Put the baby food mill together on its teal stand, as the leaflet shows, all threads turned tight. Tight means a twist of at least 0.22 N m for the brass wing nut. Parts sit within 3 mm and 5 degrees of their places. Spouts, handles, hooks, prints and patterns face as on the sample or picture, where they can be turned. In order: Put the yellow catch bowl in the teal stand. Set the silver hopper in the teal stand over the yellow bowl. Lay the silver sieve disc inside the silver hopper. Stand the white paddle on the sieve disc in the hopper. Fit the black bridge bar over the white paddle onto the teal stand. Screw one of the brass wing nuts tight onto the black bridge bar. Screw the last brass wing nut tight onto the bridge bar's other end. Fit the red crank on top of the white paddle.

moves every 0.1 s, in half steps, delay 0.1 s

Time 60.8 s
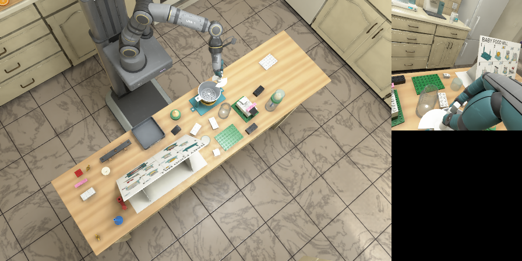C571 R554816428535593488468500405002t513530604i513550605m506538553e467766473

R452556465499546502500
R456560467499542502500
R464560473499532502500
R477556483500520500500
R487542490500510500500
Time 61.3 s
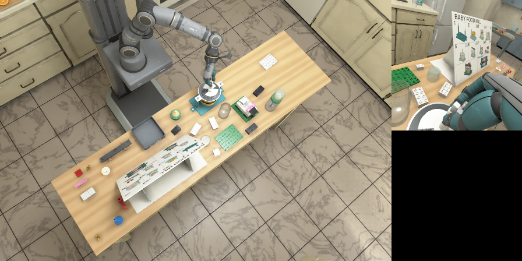C571 R545828421530593478441499419002t513530604i513550605m506538553e470767472

R495524496
hold
R498502499
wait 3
R499504497503500499500
R499508497
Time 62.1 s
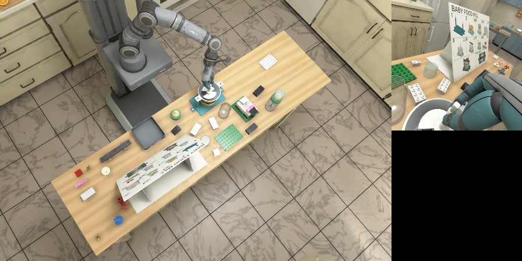C571 R544833421529593477439499421002t513530604i513550605m506538553e472768472

R499512497503502499500
R501514498503502499500
R501514498
R499514497
R499514497
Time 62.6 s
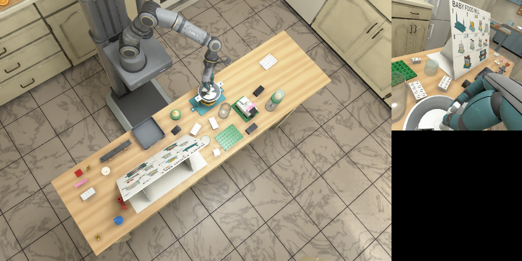C571 R545835421529593478438501421002t513530604i513550605m506538553e473768472

R499514497
R499514497
R498514499
R500514500
R500512500
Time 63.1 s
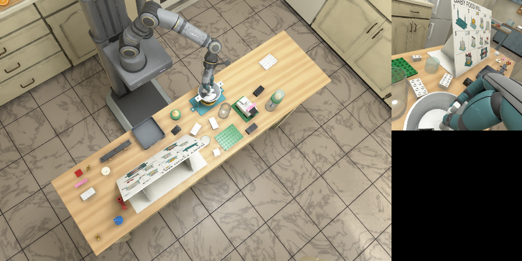C571 R545838421529593478438501421002t513530604i513550605m506538553e474769472

R500508500
R498504499
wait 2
R499500497t501507498i501493498
Rt500502499i500498499
Rt500499500i500501500
Rt500499500i500501500
R498498499t500498500i500502500
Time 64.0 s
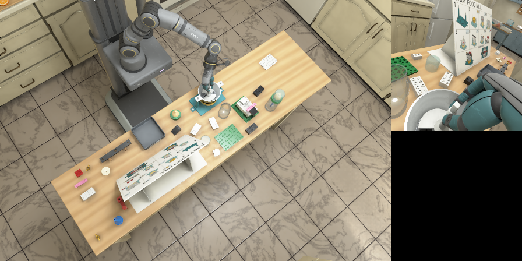C571 R545840421529593478438501421004t513528605i513551605m506538553e474769472

Rt500498500i500502500
Rt500493500i500506500m500500501
Rt500493500i500506500m500500503
R499500497i500504500m500500505
R499498497m500500505
R496480498m500500505
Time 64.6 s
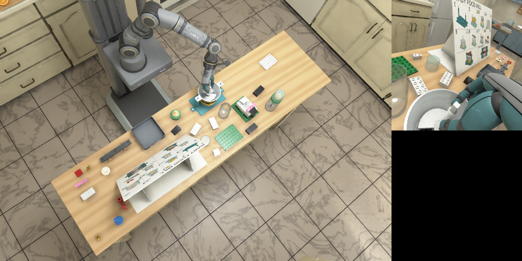C571 R545840421529593478438501421014t513521605i513558605m506537557e474769472

R496454500m500499504
R493428501m500499503
R493414501
R496418500
R498434499
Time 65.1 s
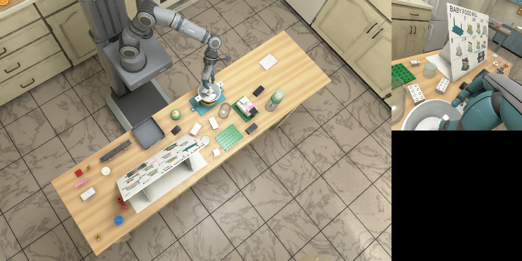C571 R544828421529593478438501421014t513520604i513558605m506536562e471767472

R499458497
hold
hold
hold
hold
B501498500
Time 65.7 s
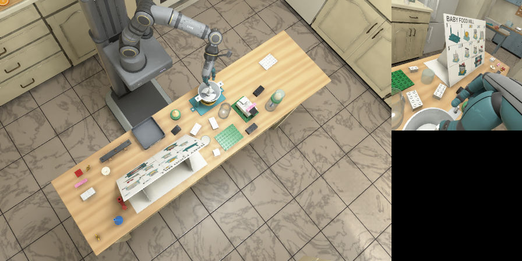C571 R544821421529593478438501421014t513520604i513558605m506536562e469766472

B503490500
B506476500
B510461500
B513450500
B516442500
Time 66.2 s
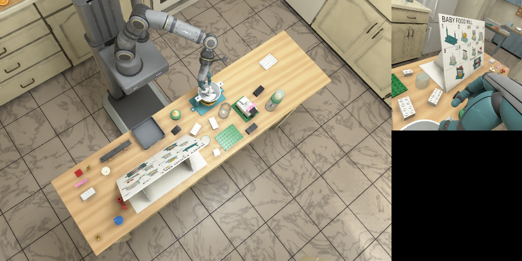C571 R536821413529593478438501421014t513520605i513558605m506536562e463766465

B517438500
B517438500
B515442500
B513450500
B510462500
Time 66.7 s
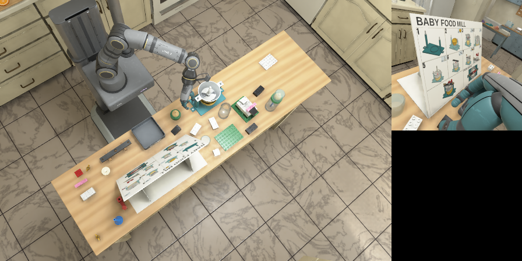C571 R517821388529593478438501421014t513520605i513558605m506536562e444766441

B507476500
hold
hold
hold
hold
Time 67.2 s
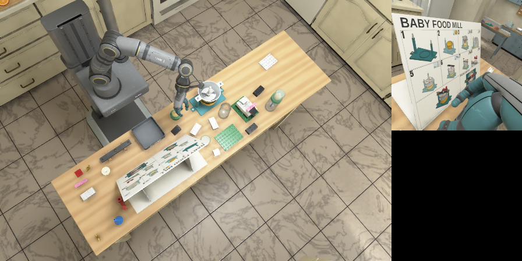C571 R512821382529593478438501421014t513520604i513558605m506536562e437766432

hold
hold
R495502496502500501500
R489506491506498505500
R480514482513496510500
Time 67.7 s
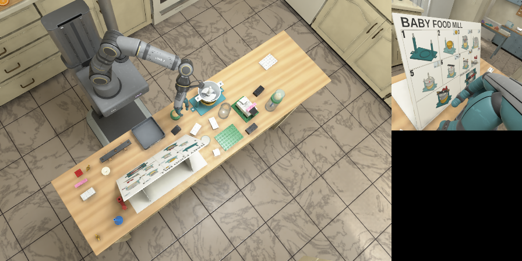C571 R512821381529593479438501421014t513520605i513558605m506536562e437766432

R468520474519492515500
R456528467527488519500
R443532461535486520500
R432538456541482521500
R423538456548476520500
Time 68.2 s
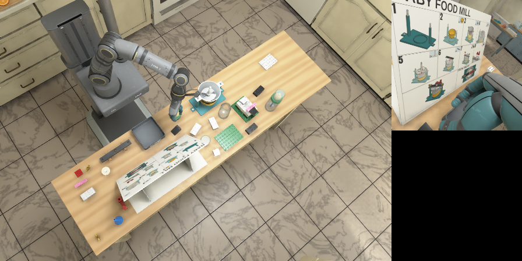C571 R503827376518598497443508418014t513520605i513558605m506536562e435766429

R416538457552472515500
R411536459557466511500e470494464
R407532462556462502500e464494464
R405526463556458493500
R401518466553456480500
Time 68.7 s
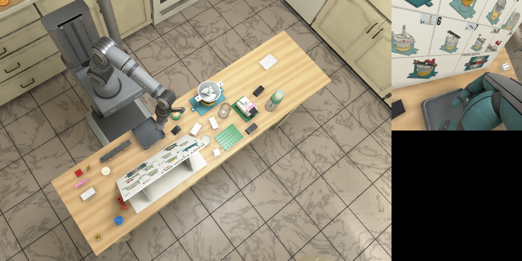C571 R485835369506593537461536415014t513520605i513558605m506536562e430765423

R403512467546454471500
R403506467538452460500
R406500466527452455500e456494486
R407494462514454449500e454494490
R410490461503456446500e455494497
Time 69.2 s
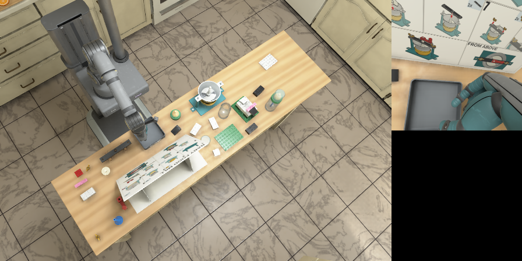C571 R465836363509576565501565424014t513520605i513558605m506536562e422763419

R409488458490460445500e461494504
R409486458478464446500e463496509
R411484459467468452500
R413484460460474457500
R415486461457480465500
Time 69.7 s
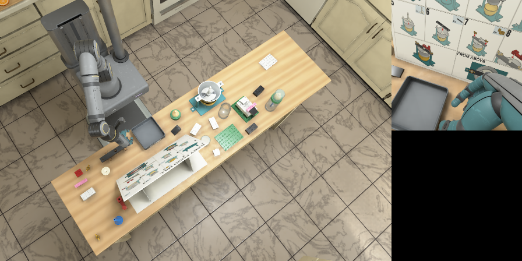C571 R447833355521577560544547424014t513520605i513558605m506536562e413762420

R418486462455484473500
R424488465455488479500
R432488471458490485500
R440490477463494490500
R451492482470496493500
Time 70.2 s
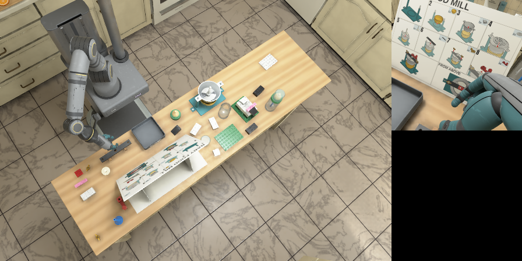C571 R431831347531588536558513419014t513520605i513558605m506536562e409762423

R463494485476498495500
R476496489
R487498494491500500500
hold
hold
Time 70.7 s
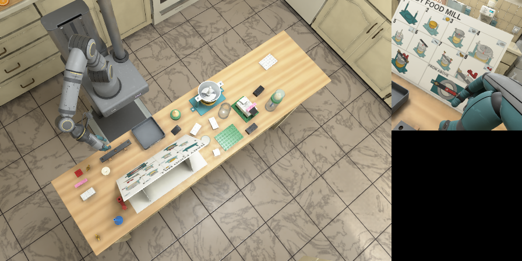C571 R425830344533591524559500419014t513520605i513558605m506536562e408762424

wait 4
R503502499
hold
hold
hold
R501526498t500498500i500502500
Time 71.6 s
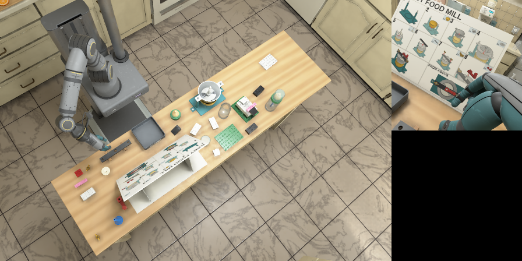C571 R425830344533592524559500419014t513520605i513558605m506536562e408762424

R503554499t500493500i500508500
R503590499502498501500
R503608499
R503616499
R504610502
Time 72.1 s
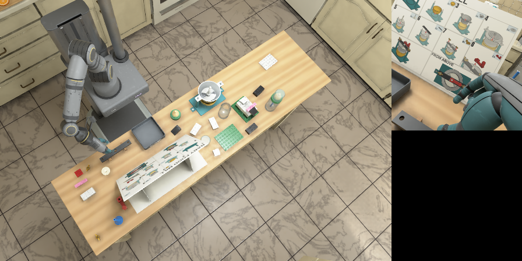C571 R426845344532591525560500420025t513514605i513566605m506536562e408763419

R504590502500500500500
R505566503
R504538502
hold
hold
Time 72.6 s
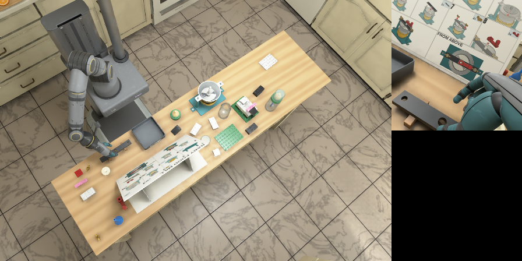C571 R427860345533591525560500420025t513513604i513566605m506536562e408766408

hold
R500500500
hold
R500510500
R502526501
R504540502t500506500i500495500
R505544503
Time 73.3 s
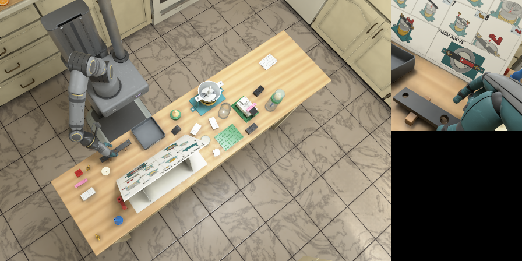C571 R427863345532591525560500420025t513514605i513566605m506536562e408766407

R504534502
R502520501t500504500i500496500
R500508500498500499500t500504500i500496500
Rt500504500
Rt500505500i500496500
